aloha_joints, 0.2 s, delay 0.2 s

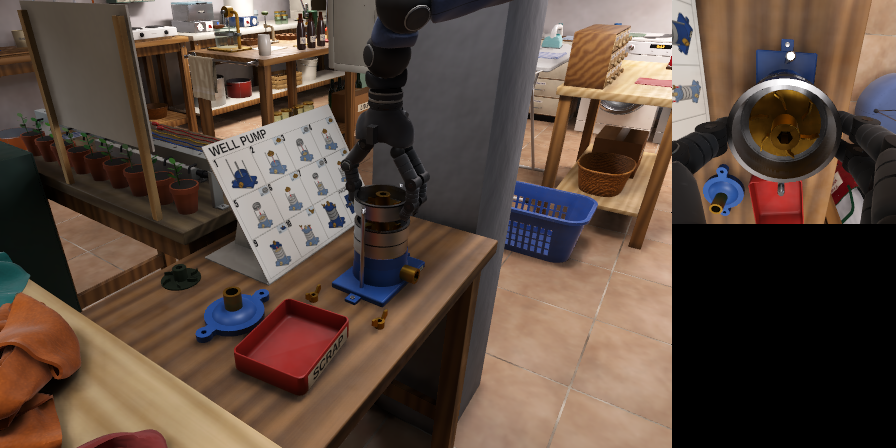R joints 22 131 -35 113 -68 31 -30, 383 -781 177, 0 0 -100, -63 77 0, 98, tips 0 -62 177, 15 59 178, -15 58 178. Torso joints 464. Base. Camera 682 -1 554, -23 -86 -46, -97 26 -1
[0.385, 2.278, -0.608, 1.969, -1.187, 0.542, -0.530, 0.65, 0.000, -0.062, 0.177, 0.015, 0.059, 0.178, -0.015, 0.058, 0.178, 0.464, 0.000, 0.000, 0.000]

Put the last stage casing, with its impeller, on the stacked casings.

[0.392, 2.258, -0.631, 1.983, -1.172, 0.510, -0.517, 0.55, 0.000, -0.031, 0.174, 0.015, 0.034, 0.177, -0.015, 0.033, 0.176, 0.464, 0.000, 0.000, 0.000]
